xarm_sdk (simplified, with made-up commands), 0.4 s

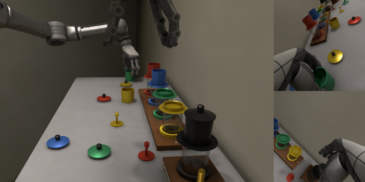R 684 -119 296, 0 0 -100, 94 34 0, 104, tips 9 -10 133, 25 112 135, 7 113 135, -11 113 131. L 610 612 43, 0 0 -100, -64 76 0, 47, tips 13 -19 134, 26 -82 136, 7 -82 135, -11 -44 68. Camera 704 -569 344, -4 95 -32, 100 5 2
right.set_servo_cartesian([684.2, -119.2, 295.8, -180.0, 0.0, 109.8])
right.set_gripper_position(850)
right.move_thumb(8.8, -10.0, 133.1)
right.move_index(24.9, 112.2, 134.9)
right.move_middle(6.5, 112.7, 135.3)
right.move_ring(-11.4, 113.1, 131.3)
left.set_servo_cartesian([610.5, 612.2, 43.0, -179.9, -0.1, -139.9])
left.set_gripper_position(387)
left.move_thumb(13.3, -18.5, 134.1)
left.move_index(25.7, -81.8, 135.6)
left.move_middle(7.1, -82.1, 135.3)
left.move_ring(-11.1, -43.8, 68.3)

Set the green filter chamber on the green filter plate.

left.set_servo_cartesian([611.3, 610.9, 56.7, -179.9, -0.1, -139.9])
left.set_gripper_position(263)
left.move_thumb(14.3, -32.5, 132.1)
left.move_index(24.8, -73.9, 134.8)
left.move_middle(7.1, -74.2, 134.3)
left.move_ring(-11.1, -44.8, 63.4)
